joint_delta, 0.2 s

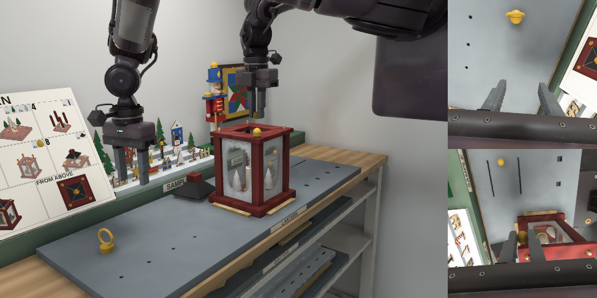R joints 116 23 -117 94 -72 23 68, 509 -101 222, 0 1 -100, -100 -1 0, 17. L joints 106 36 -126 78 -66 18 52, 568 274 133, 0 0 -100, 98 19 0, 52. Torso joints 719. Base. Camera -82 719 391, 64 -73 -26, -76 -65 -3

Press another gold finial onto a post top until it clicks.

R549422498462504571538483 L500500500499500500500500 B500500500
